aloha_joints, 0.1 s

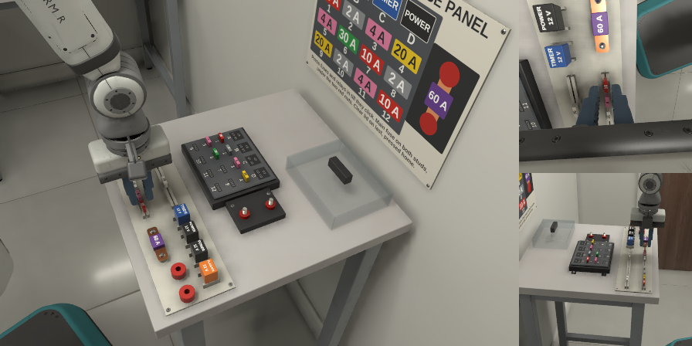R joints 23 22 139 0 20 85, 376 -136 50, 0 0 -100, -95 33 0, 15. Torso joints 485. Camera 153 -598 626, 51 46 -73, 70 -71 5
[0.407, 0.378, 2.420, 0.008, 0.340, 1.489, 0.14, 0.485]

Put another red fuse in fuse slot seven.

[0.405, 0.380, 2.418, 0.003, 0.344, 1.495, 0.14, 0.485]
